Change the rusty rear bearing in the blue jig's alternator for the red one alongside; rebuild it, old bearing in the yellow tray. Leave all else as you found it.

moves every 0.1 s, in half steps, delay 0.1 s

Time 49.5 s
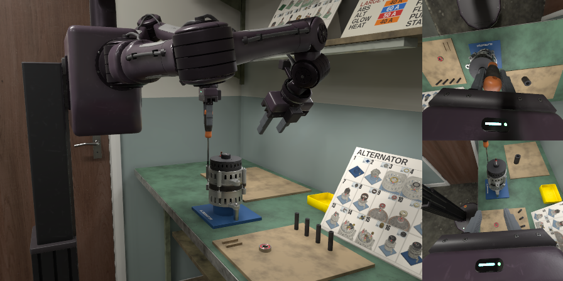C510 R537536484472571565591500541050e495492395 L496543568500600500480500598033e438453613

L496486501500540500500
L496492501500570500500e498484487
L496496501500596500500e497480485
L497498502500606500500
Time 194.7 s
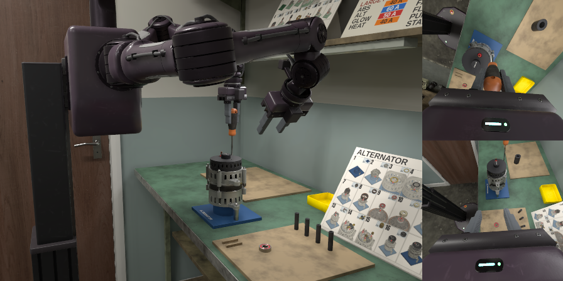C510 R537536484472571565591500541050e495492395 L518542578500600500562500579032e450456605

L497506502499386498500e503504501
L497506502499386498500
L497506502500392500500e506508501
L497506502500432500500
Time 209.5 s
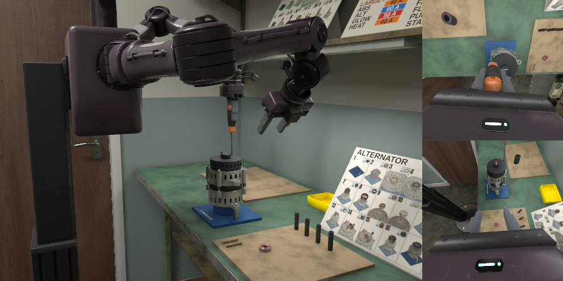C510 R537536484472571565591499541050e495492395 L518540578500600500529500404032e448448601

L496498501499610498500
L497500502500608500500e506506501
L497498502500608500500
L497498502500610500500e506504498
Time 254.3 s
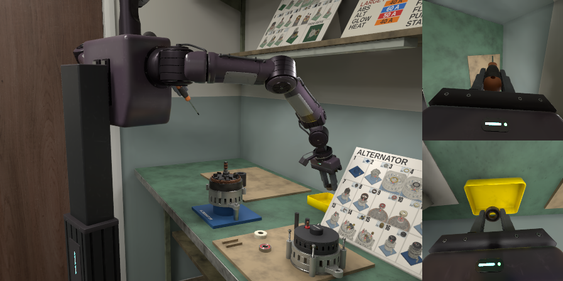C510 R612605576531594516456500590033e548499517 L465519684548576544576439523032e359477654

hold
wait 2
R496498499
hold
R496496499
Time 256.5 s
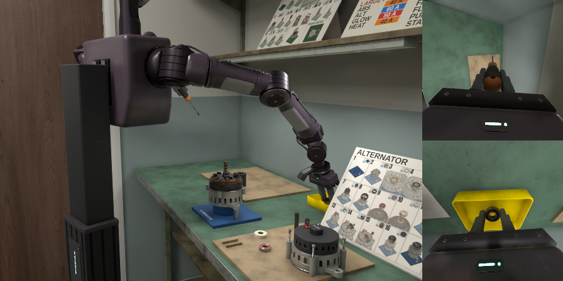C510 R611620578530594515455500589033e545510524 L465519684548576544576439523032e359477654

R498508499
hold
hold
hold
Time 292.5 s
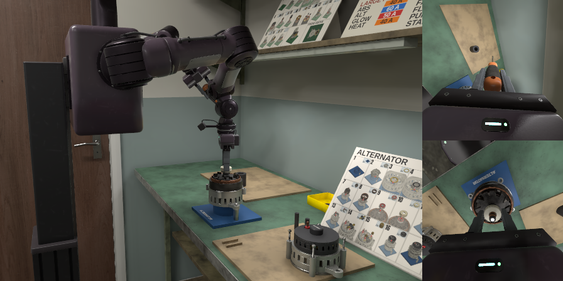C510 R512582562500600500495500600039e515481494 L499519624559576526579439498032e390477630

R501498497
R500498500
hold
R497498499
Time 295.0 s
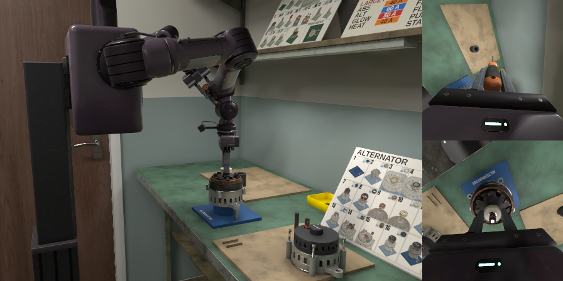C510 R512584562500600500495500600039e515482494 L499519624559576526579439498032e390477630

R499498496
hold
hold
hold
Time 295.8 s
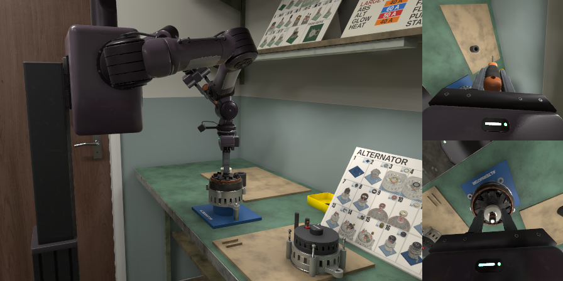C510 R512584562500600500495500600039e515482494 L499519624559576526579439498032e390477630

hold
R496502498
R496504498
R497504495
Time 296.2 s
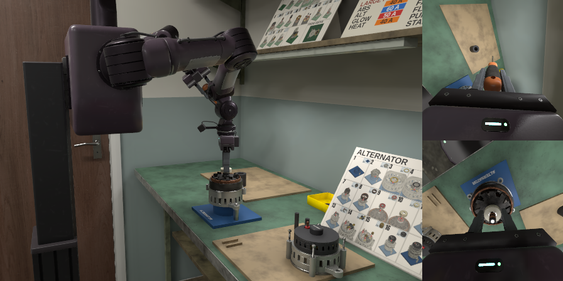C510 R512584562500600500495500600039e515482495 L499519624559576526579439498032e390477630

hold
R498504494
hold
R499504496
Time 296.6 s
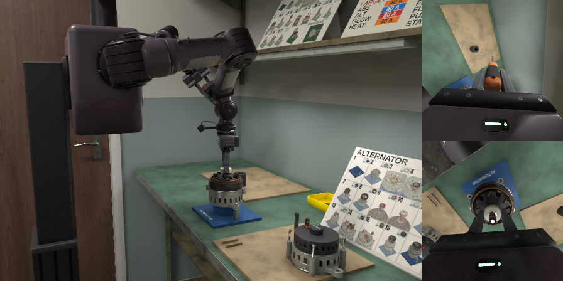C510 R512584562501600500495500600039e515482494 L499519624559576526579439498032e390477630

R501504494
R502504496
R501504497
R500504500
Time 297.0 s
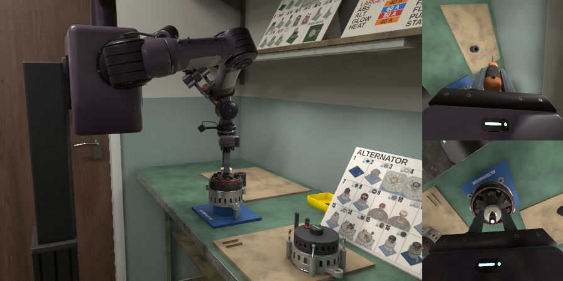C510 R512584562500600500495500600039e515482494 L499519624559576526579439498032e390477630

hold
R498504501
R497504499
R498504497
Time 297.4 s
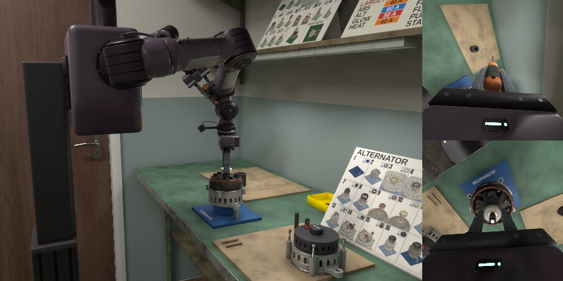C510 R512584562500600500495500600039e515482495 L499519624559576526579439498032e390477630

hold
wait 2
R499502498
R498502501
hold
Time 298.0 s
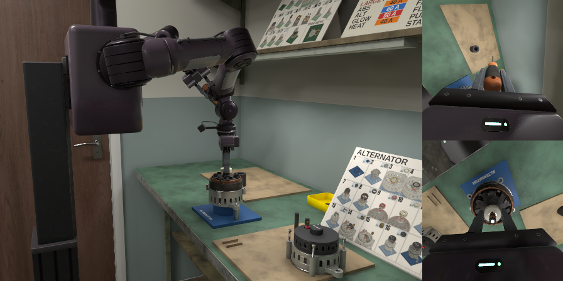C510 R512584562500600500495500600039e515482494 L499519624559576526579439498032e390477630

R494502499
R496504498
R495504496
R495506493
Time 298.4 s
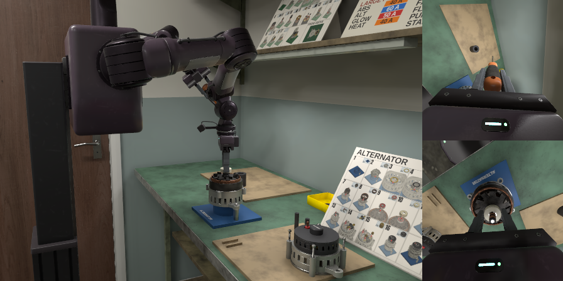C510 R512584562501600500495500600039e515482495 L499519624559576526579439498032e390477630

R497504492
R500504493
R501504494
R502504496
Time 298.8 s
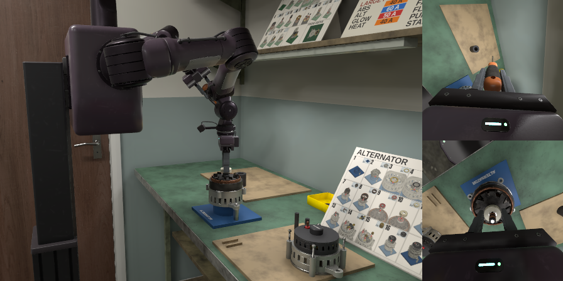C510 R512584562501600500495500600039e515482494 L499519624559576526579439498032e390477630

hold
R502504499
hold
R500504500
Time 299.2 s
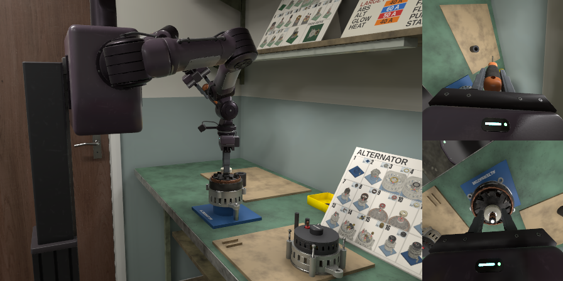C510 R512584562500600500495500600039e515482494 L499519624559576526579439498032e390477630

R498504501
R497504499
R498504497
hold
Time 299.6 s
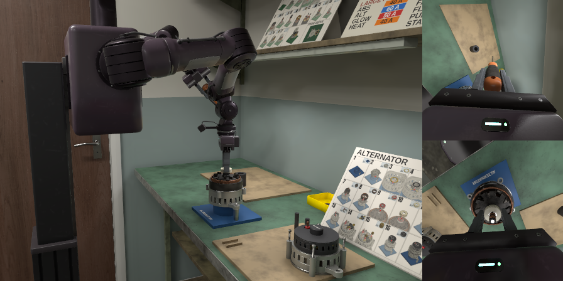C510 R512584562500600500495500600039e514482495 L499519624559576526579439497032e390477630

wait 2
R499502498
R498502501
hold
R496502501
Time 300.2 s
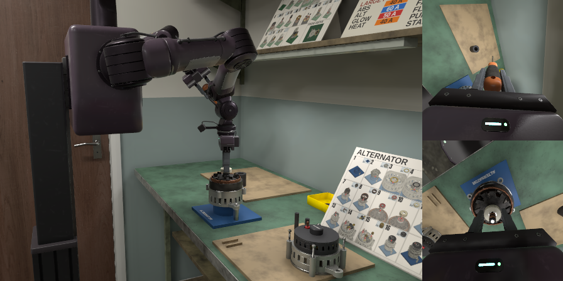C510 R512584562500600500495500600039e515482495 L499519624559576526579439498032e390477630

R493504497
R494504495
R495504493
R497504492
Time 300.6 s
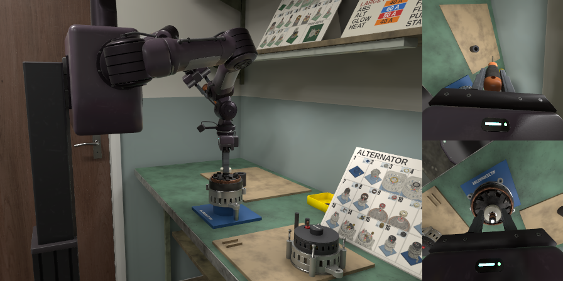C510 R511584562501600500495500600039e515482494 L499519624559576526579439498032e390477630

R500504493
R503504493
hold
R502504496
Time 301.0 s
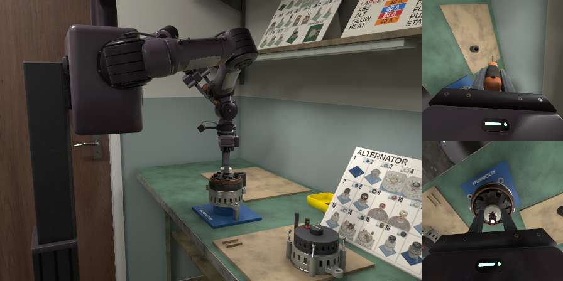C510 R512584562500600501495499600039e515482494 L499519624559576526579439498032e390477630

R503504498
R503504501
R501504502
R498504501
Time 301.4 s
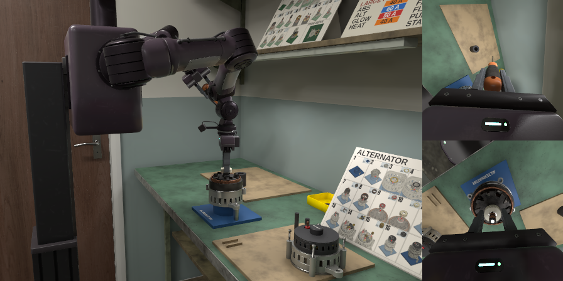C510 R512584562500600500495500600039e515482494 L499519624559576526579439498032e390477630

R497504499
R498504497
hold
hold
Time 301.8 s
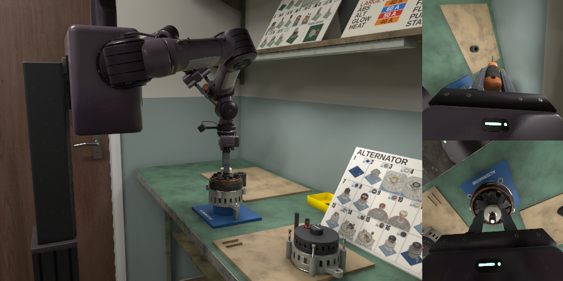C510 R512584562500600500495500600039e515482495 L499519624559576526579439498032e390477630

hold
R498498497
hold
hold
hold
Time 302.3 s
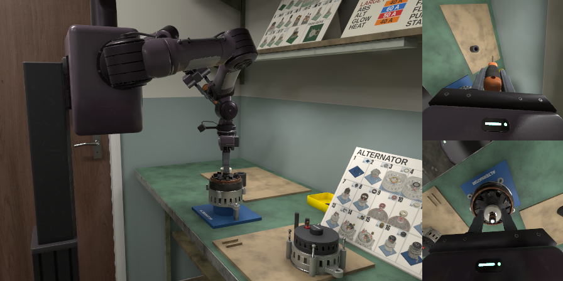C510 R512584562500600500495500600039e515482494 L499519624559576526579439498032e390477630

R501498497500500500515
hold
hold
hold
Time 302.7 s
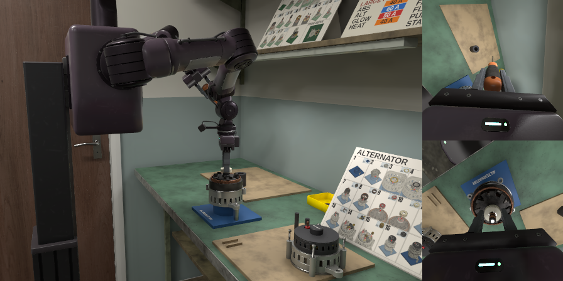C510 R512584562500600500495500600039e515482494 L499519624559576526579439498032e390477630

hold
R498500497
hold
hold
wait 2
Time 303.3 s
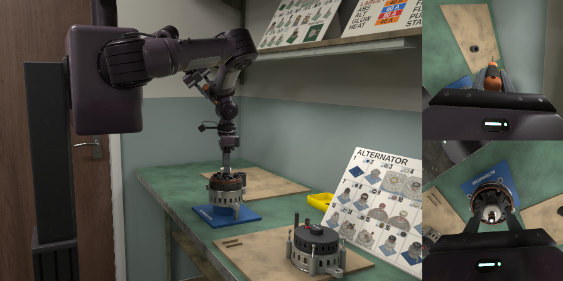C510 R512584562500600500495500600054e515482494 L499519624559576526579439498032e390477630

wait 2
R498488497
R498478497
R499462496
R500446493
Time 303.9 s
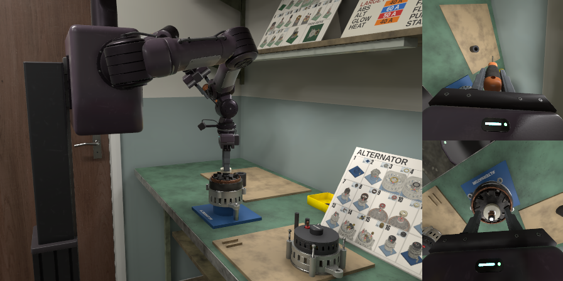C510 R512581562500600500495500600054e515481494 L499519624559576526579439498032e390477630

R503434486500506500500
R506430474500510500474
R515440461500516500500e508464463
R522456446500524500500e507458454
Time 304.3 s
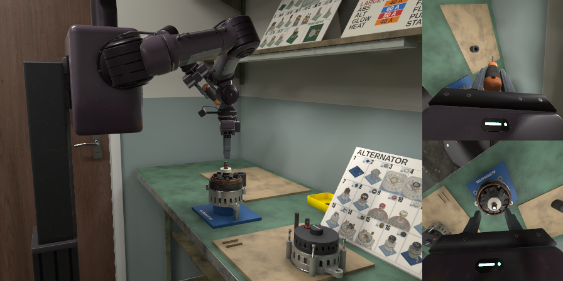C510 R513568560500600500499500600054e516474489 L499519624559576526579439498032e390477630

R529476429500530500500e514470439
R534490416500536500500e522492429
R539506408498540501500e525508420
R539516405500542500500e521514418
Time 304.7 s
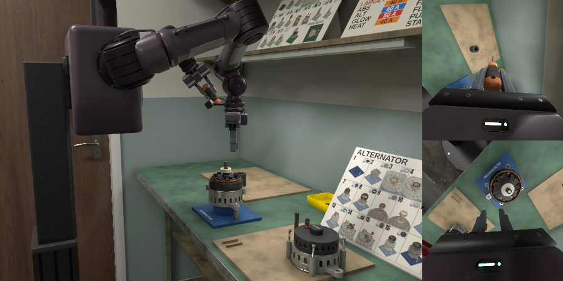C510 R519562545501600500521500598028e519468475 L499519624559576526579439498032e390477630

R540522402500544500500e517516415
R540520402500544500500
R538520404500542500500
R538522404500542500500
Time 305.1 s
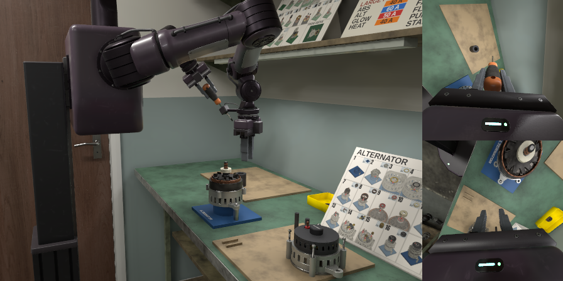C510 R528566525500600500552500585028e523471455 L499519624559576526579439498032e390477630

R540522402498544501500
R540520402498542501500e488516426
R540520402500542500500e483514429
R541520404500544500500e480516429
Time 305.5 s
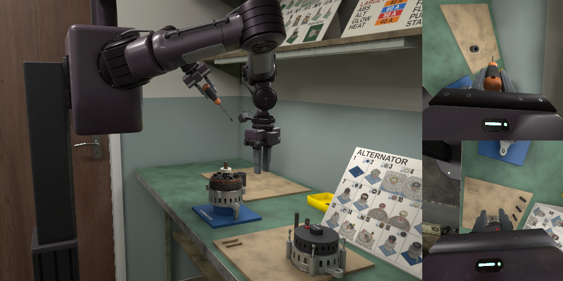C510 R537571504500600500577500564028e522475436 L499519624559576526579439498032e389477630

R541520404500544500500e480520439
R540520402499542498500e477520441
R538520404499542498500e475528442
R539522405500544500500e476528451
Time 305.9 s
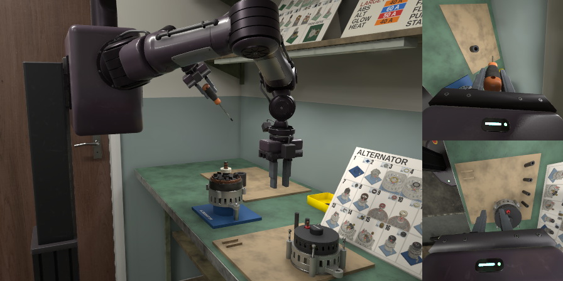C510 R545575486500600500592500539028e517479421 L499519624559576526579439498032e390477630

R539528408500544500500
R535534413500546500500
R530546426499546498500
R526556439499546498500
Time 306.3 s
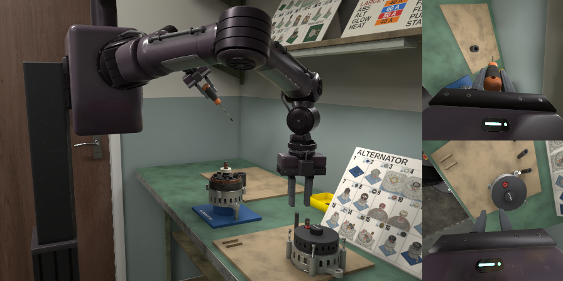C510 R554581465500600501600500507028e511485410 L499519624559576526579439497032e390477630

R518558456500540500500
R511554470500534500500
R506544484499526498500
R500534493499518498500
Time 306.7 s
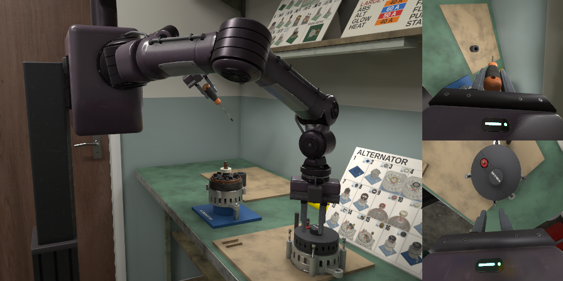C510 R559594453499600500597501474028e511491409 L499519624559576526579439497032e390477630

R497518499
hold
hold
hold
